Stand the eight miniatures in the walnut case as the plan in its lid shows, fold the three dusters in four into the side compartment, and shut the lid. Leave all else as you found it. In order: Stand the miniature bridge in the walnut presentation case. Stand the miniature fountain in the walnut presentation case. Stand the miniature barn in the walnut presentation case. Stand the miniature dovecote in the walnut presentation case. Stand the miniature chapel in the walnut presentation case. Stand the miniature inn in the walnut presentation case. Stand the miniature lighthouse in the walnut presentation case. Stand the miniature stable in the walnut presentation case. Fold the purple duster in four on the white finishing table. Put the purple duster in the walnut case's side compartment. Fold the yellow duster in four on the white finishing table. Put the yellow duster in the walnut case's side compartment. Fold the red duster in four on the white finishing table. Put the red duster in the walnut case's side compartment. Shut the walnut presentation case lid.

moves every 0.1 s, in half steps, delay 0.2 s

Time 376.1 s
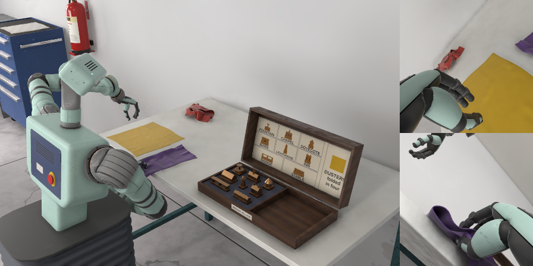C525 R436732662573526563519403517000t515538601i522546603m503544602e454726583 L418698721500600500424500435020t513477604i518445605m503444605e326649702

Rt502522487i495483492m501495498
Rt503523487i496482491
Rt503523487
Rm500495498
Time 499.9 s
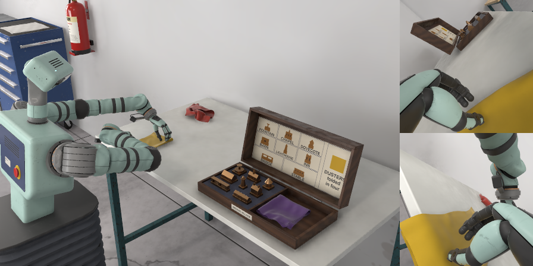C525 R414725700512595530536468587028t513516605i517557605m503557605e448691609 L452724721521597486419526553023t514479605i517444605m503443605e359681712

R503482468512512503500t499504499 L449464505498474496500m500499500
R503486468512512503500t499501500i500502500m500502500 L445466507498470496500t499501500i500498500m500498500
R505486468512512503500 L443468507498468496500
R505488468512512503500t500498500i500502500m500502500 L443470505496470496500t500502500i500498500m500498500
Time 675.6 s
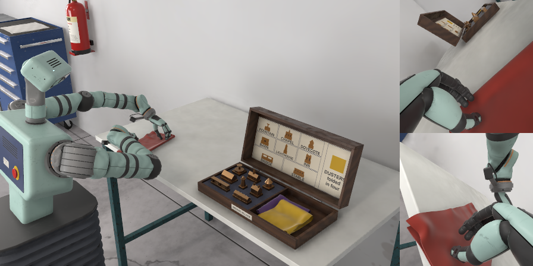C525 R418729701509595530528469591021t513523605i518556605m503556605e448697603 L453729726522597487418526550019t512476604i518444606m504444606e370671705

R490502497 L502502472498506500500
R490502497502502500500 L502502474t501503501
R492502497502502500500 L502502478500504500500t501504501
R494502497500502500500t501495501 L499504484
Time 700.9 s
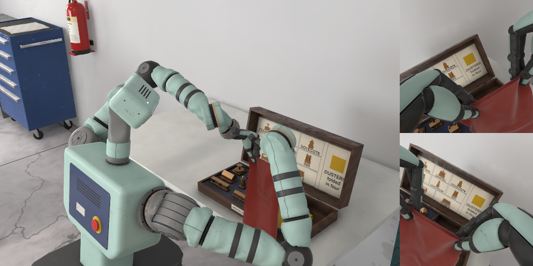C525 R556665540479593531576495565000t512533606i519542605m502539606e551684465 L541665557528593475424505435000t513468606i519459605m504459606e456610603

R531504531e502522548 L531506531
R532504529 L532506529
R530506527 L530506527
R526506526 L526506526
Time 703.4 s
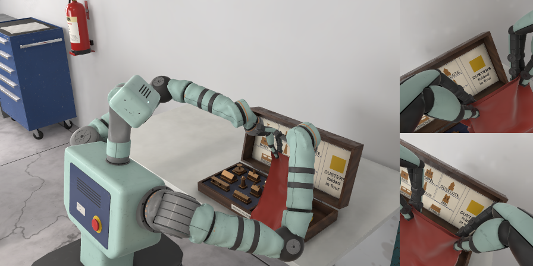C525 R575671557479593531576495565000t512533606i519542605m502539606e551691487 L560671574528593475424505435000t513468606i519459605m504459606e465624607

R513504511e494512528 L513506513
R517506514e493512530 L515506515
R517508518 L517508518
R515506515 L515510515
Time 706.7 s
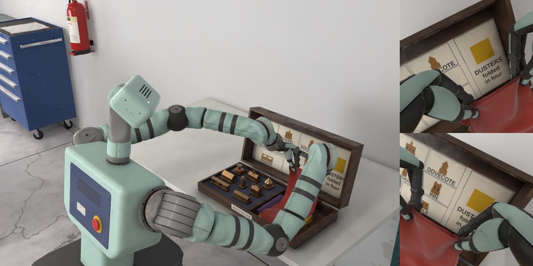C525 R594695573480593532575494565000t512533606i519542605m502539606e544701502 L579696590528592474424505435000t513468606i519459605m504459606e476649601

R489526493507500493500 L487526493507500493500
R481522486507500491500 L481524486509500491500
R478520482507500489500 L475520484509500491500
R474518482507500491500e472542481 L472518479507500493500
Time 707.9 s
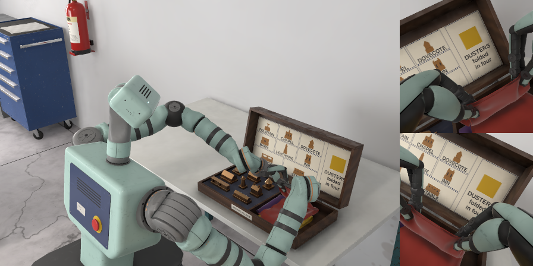C525 R583709563493590543573475563000t512533606i519542605m502539606e530721488 L568709581542590486427525437000t513468606i519459605m504459606e473646606

R487504491502500498500 L485504491502500498500
R491502493 L489502493
R490500495500500498500 L492500495
L494498497500500498500
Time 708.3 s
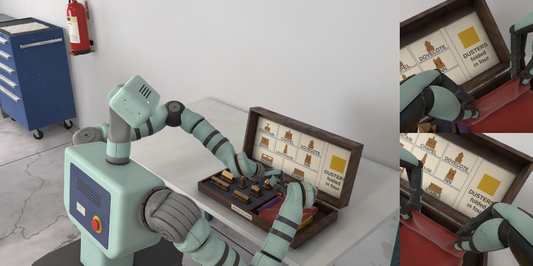C525 R581710561495589545573473563000t512533606i519542605m502539606e527724485 L566711579543589488427527437000t513468606i519459605m504459606e473646606

hold
hold
hold
R494496497 L494498497
R490498495502500498500 L490500495
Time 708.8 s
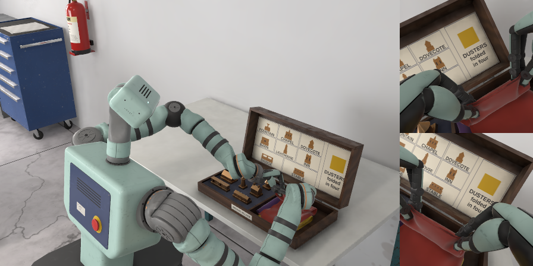C525 R580711561495589545573472563000t512533606i519542605m502539606e527724485 L566711578544589488427527437000t513468606i519459605m504459606e473646606

R487502491 L485502491502500498500
R483504488502500498500 L481502488504500496500
R479504486502500496500 L477504486504502496500
R475506484504500496500 L475506484504502496500e502502496
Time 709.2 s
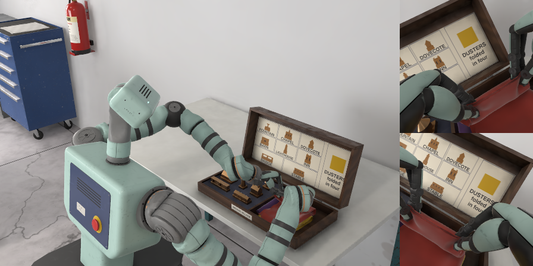C525 R578712559496589546572471562000t512533606i519542605m502539606e524726483 L563712576545589489428529438000t513468606i519459605m504459606e473647607

R474508482504500496500 L476508482504500496500
R476508482502500496500e471518487 L476508482502500496500e502516502
R477506484502500496500e475516492 L475508484502500496500e499526510
R479504486e479512488 L479506486e499526510
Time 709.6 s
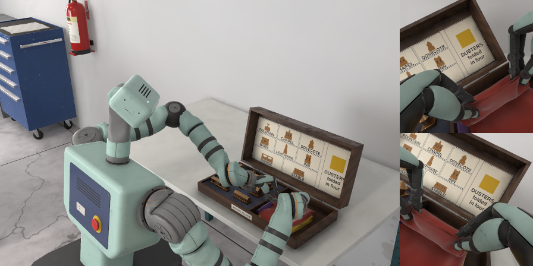C525 R573714555499587549572467561000t512533606i519542605m502539606e518730479 L559714572548588491428533439000t512468606i519459605m504459606e473648607

R483504488502498498500e483510488 L483504488502500498500e499522506
R485504491 L485504489502500498500e499522506
R489502493502500498500 L489502493e499522506
R490500495 L490500495e497520508
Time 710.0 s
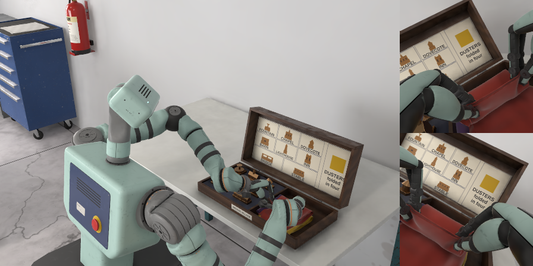C525 R570715553500587550571465561000t512533606i519542605m502539606e514732476 L555716570549587493429535439000t512468606i519459605m504459606e473652608

L492498497500500498500
L496498500
hold
hold
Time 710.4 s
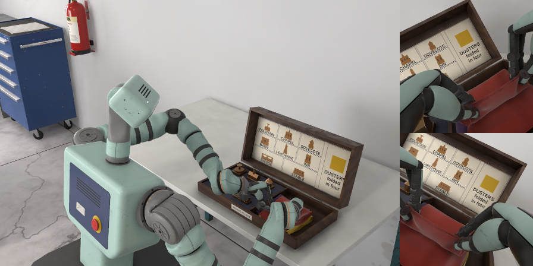C525 R569716552501586550571464561000t512533606i519542605m502539606e512733476 L554716569550587493429536439000t512468606i519459605m504459606e472655610

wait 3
R494500497 L494500497
R492502495t503526489 L492502495i497515493e500518504
R492504495t502520492i497489495m502495496 L492504495t502480492i498510495m500505497e497526508
R492504495t501511496i498495498m502498498 L492504497t501489496i499504498m500501498e497524508
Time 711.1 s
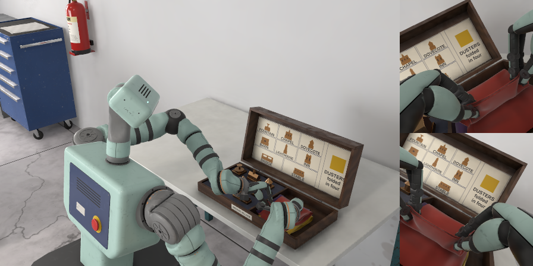C525 R569716552501586550571464561000t512533606i519542605m502539606e511733475 L554717569550587493429536440000t512468606i519459605m504459606e472656610

Rt501499499i499505500m501507500 Lt500501499i499491501m500492500e498514504
Rt501493499i501513501m500514501 Lt500506499i498489500m500489500
Rt501493498i500513500m501513499 Lt500507499i498489499m500488500
Ri500508499m501508499 Li499494499m500494500
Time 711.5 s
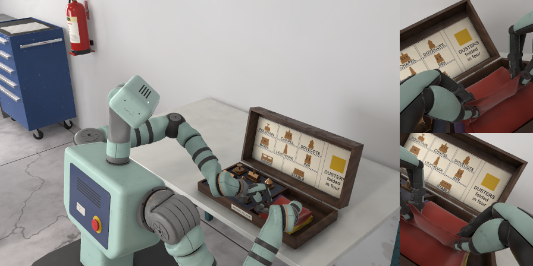C525 R568717551501586550571464561000t512532605i518545606m503543606e510733474 L553718568550587493429536439000t513467605i519455606m503455605e472659611

Rt500498500i500500499m501501499 Lt500502500i500499500m500499500
Rt500497501i500500499m500501500 Lt500503500i500498500m500498500
Rt500497500i500502500m500502500 Lt500503500i500498500m500497500
R496494500t500497500m500503500 L496494500m500497500
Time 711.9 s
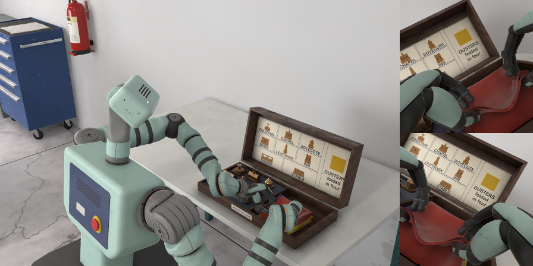C525 R568718551501586550571464561015t513526604i518553605m504553605e510733474 L553718568550587493429536439014t513474604i518447605m503447605e472659611

R496490500t500495500i500505500m500505500 L494492499t500505500i500495500m500495500
R494488497t500497500i500502500m500503500 L494488497t500503500i500497500m500497500
R492486495t500496500i500503500m500504500 L492486495t500504500i500496500m500496500
R491484493 L489486493m500498500
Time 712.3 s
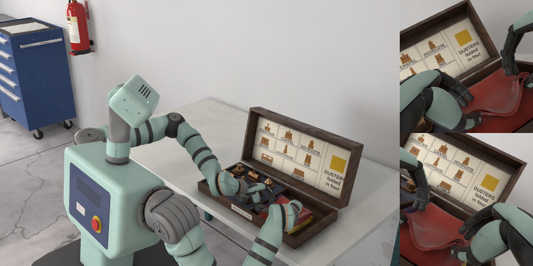C525 R568716551501586550571464561023t513522604i518558605m504557605e511733474 L553717568550587493429536440023t512478604i518443605m503442605e472659611

R487482491 L487482491
R485480491 L485478491e497504506
R483474488 L483474488e495512510
R481466486 L481468486e497502506
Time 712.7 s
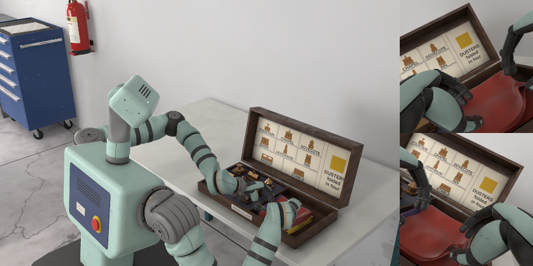C525 R566713549501586550571464561028t513519604i518559605m504560605e512733473 L551713566550587493429536440027t512480604i518440605m503440605e471658612

R479458484 L479458484
R478452482 L478454482
R498500498 L508514503
hold
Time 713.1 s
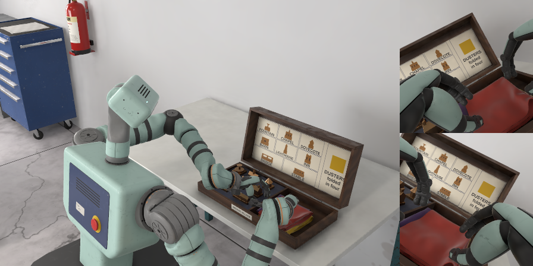C525 R563710548501586550571464561028t513519604i518559605m504560605e513732471 L546705563550586493429536439027t512481604i518440605m503440605e471656613

hold
hold
L498498498
R500492498e507492493 L498494498
R498480498e519468466 L498482498e487532507
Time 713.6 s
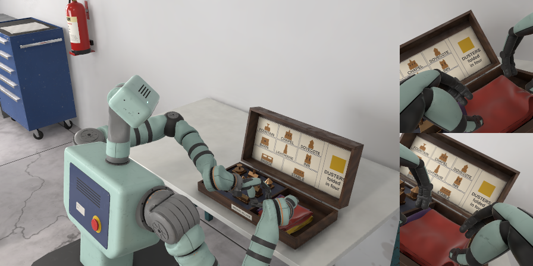C525 R563710548501586550571464561028t513519604i518559605m504560605e513732471 L549710565550586493429536439027t512481604i518440605m503440605e471659613

R500498498 L500498496e500502500
R500502498
hold
L498498498
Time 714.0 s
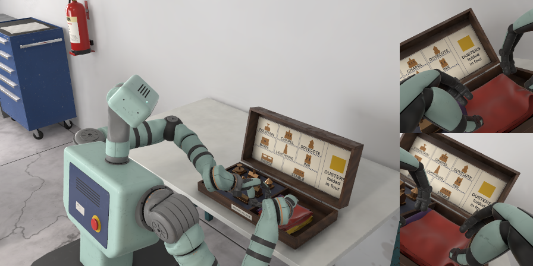C525 R563710548501586550571464561028t513519604i518559605m504560605e513732471 L549709565550586493429536440027t512481604i518440605m503440605e471659613

hold
B500501500
B500509500
B500522500
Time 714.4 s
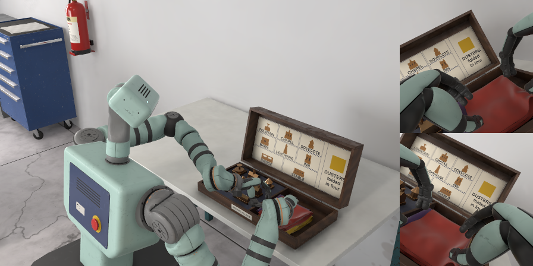C525 R563710548501586550571464561028t513519604i518559605m504560605e513732471 L548710565550586493429536439027t512481604i518440605m503440605e471659613

R491494505500500500500 B500532500
B500533501
B500523501
hold
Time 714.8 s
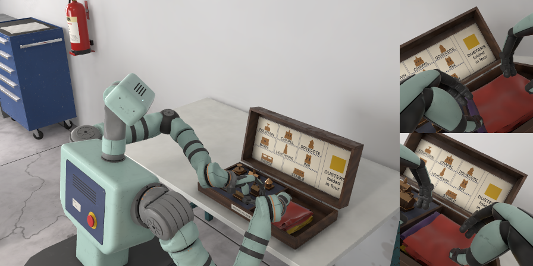C525 R555710557501586550571464561028t513519604i518559605m504560605e505732480 L541709574550586493429536439027t512481604i518440605m503440605e463659622

hold
hold
hold
hold
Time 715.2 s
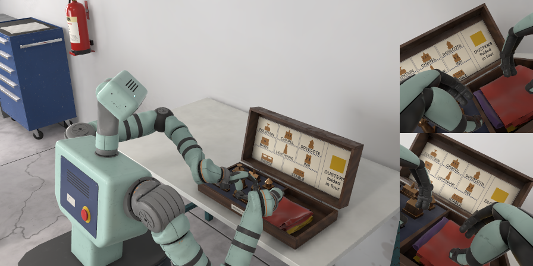C525 R555711557500586551571464561028t513519604i518559605m504560605e504732482 L540710574549587493429536440027t512481604i518440605m503440605e462659623

hold
hold
hold
hold
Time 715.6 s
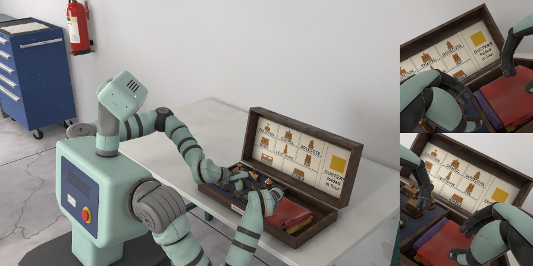C525 R554710559500586551571464561028t513519604i518559605m504560605e504732482 L539709576550586493429536439027t512481604i518440605m503440605e462659624

hold
R496492502e507492491 L496492502e496512504
R496478502e519468466 L496480502e487540509
R496464500e525440448 L496464500e477554506
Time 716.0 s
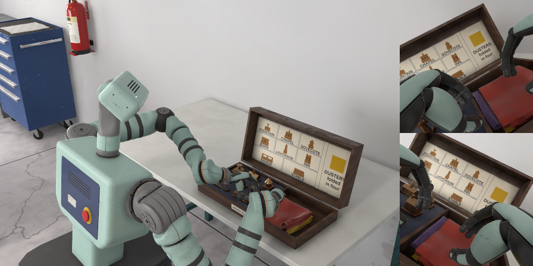C525 R554710558500586551571464561028t513519604i518559605m504560605e504731481 L540709575550587493429536439027t512481604i518440605m503440605e461660624

R496452498500500498500e523424446 L496452498500500498500e470550495
R496442498e524416452 L494444497e469546487
R496444500e523418462 L496446500e472536479
R496454502e513430471 L498456502e474520478
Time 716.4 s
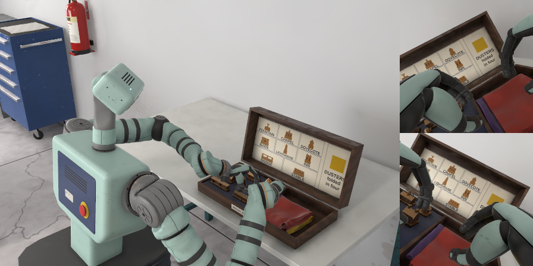C525 R554700558501586551570463561028t513519604i518559605m504560605e510716470 L539699575550587493429536440027t512481604i518440605m503440605e456670624

R498458502e508436477 L498460502e476512474
R498458500e508436479 L498460502e476512472
R498458500e508436481 L498460500e479510468
R498460500e508436481 L498460500e477510464
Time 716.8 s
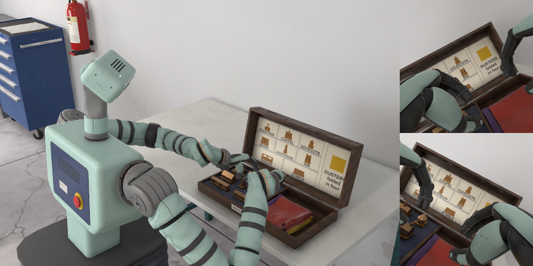C525 R554690558501586551571463561028t513519604i518559605m504560605e513700464 L540690575550587493429536439027t512481604i518440605m503440605e451673618

R498460500e508434481 L498462502e476516454
R498468500500500502500e506436480 L498470502e473518447
R498484502e506448480 L498484502e475528444
Re507472487 L496496500e484530456
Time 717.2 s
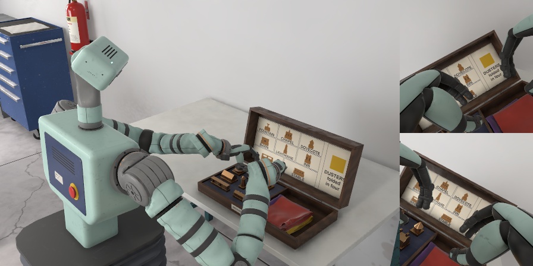C525 R554683558501586551571464561028t513519604i518559605m504560605e514686459 L540682575549587493429536439027t512481604i518440605m503440605e445676608

Le494518479
hold
L498496502500500500500
hold
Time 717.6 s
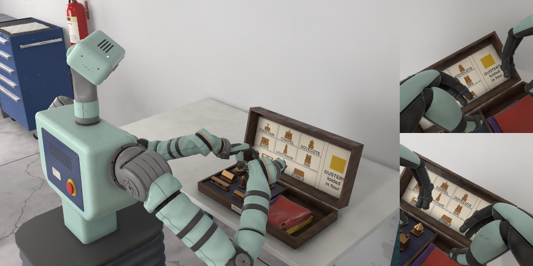C525 R554683558500586551571464561028t513519604i518559605m504560605e515682458 L540682575550586493429536439027t512481604i518440605m503440605e443680603

L496494500 B501501503
B505504511
B511508522
B516512533
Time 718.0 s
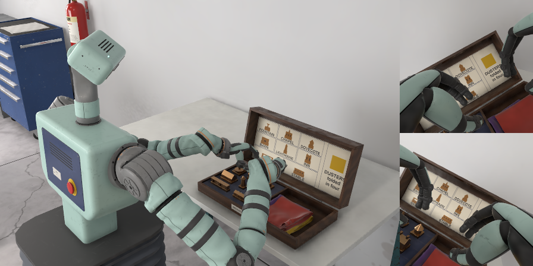C525 R554682561500586551570464562028t513519604i518559605m504560605e516682460 L539682577550587494430536439027t512481604i518440605m503440605e442680604

B521517544
B525521554
B529524562
B532526568
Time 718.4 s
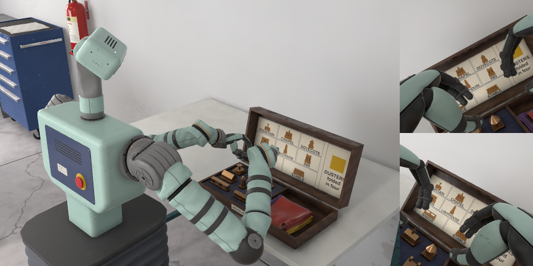C525 R550683590493586550562464570028t513519604i518559605m504560605e526682485 L534682604550587500438536430027t512481604i518440605m503440605e433680618

B534528573
B535529576
B535530578
B535530577
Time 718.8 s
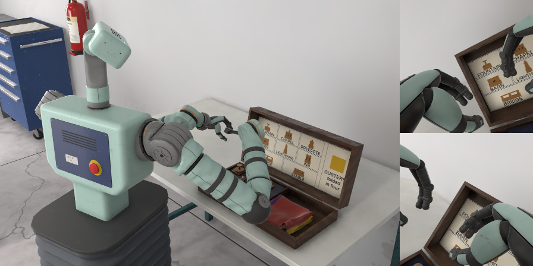C525 R536683636482586547545464582028t513519604i518559605m504560605e535682528 L517682646549587511455536418027t512481604i518440605m503440605e416680638

B534529574
B532527570
B530524564
B526521556
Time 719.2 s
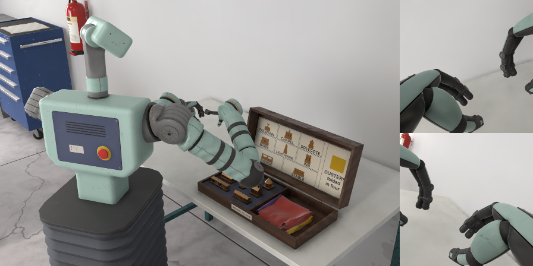C525 R510683679472586542525464590028t513519604i518559605m504560605e534682573 L489682685545587522475536410027t512481604i518440605m503440605e393680654

B522517546
B517513536
B512509525
B506505513
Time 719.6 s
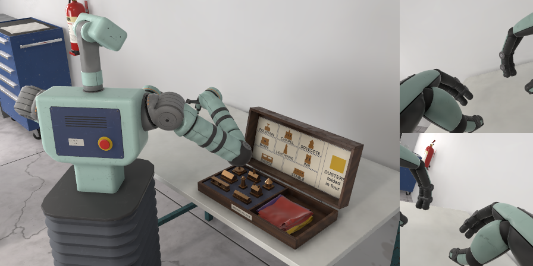C525 R489683704466586537512464593028t513519604i518559605m504560605e528682602 L467682706541587528488536407027t512481604i518440605m503440605e377680661

hold
hold
hold
hold
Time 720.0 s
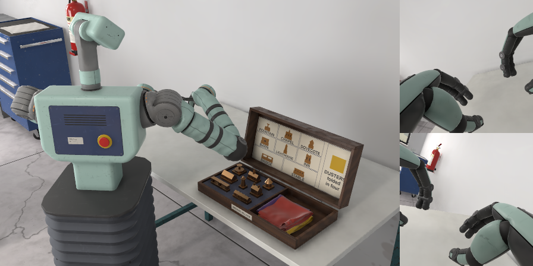C525 R486682706465586537510464593028t513519604i518559605m504560605e527682607 L464682709541587529490536407027t512481604i518440605m503440605e375680662

hold
hold
hold
hold
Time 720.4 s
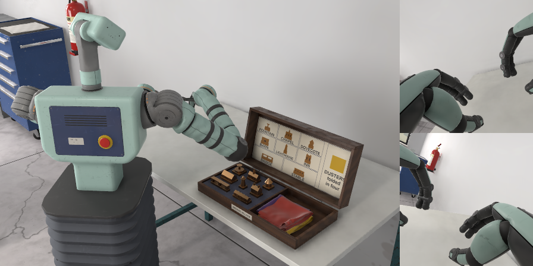C525 R486683707465586537510464593028t513519604i518559605m504560605e527682607 L464682709541587529490536407027t512481604i518440605m503440605e375680662

hold
hold
R500494496
R503490490498502500500
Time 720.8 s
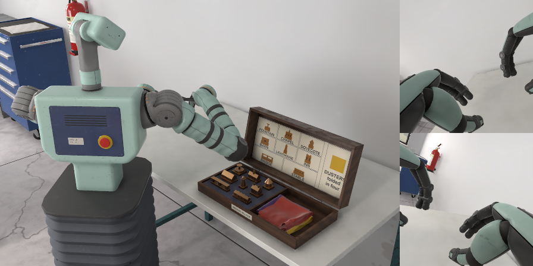C525 R486683707465586537510464593028t513519604i518559605m504560605e527682607 L464682709541587529490536407027t512481604i518440605m503440605e375680662

R509484485498504498500
R514478479498506498500
R516474473496508498500
R521470470494508497500
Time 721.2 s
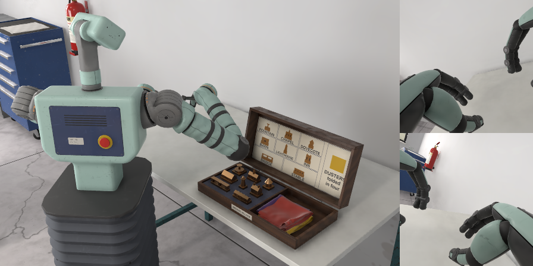C525 R488680704467587537512465593028t513519604i518559605m504560605e529680605 L464682709541587529490536407027t512481604i518440605m503440605e375680662

R527466464494508497500
R532462459492510497500
R534456455492512497500
R536454453492514497500
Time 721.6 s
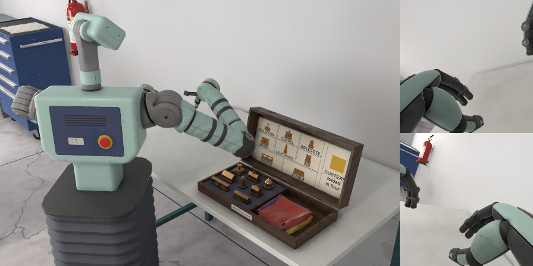C525 R495673696471589535518469593028t513519604i518559605m504560605e535673600 L464682709541587529490536407027t512481604i518440605m503440605e375680662

R539454451490514497500
R539454449490514497500e521450462
R543454450490514497500e516454461
R544458452490514497500
